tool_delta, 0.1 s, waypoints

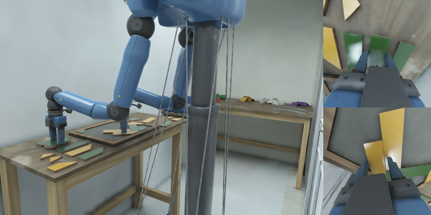R -204 356 1245, 0 100 0, -24 0 97, 60. L -492 367 1064, 0 100 0, -85 0 52, 49. Base. Camera 388, 0 18 98, 100 -2 0

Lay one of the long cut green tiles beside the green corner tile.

R488507490500500502503 L496503480500500510490 B500500500
